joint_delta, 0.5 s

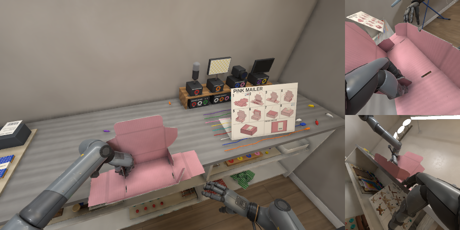R joints -43 17 13 111 112 -57 -100, 310 -266 783, 50 42 -76, 59 48 65, 96, tips 17 -12 122, 29 105 124, 6 106 125, -18 106 121. L joints 30 32 -41 91 67 -71 -48, 529 84 817, -2 10 -100, -5 99 10, 0, tips 15 -33 124, 23 -47 124, 6 -48 124, -13 -49 121. Torso joints 711. Base. Camera 128 -25 1476, 73 -22 -65, -29 -96 0

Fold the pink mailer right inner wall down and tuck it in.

R592454507296632441316500t500500501i500501500m500500500r500501500 L498494496480508504487500t503485496i499505499m500502499r500501499 T499 B500500500
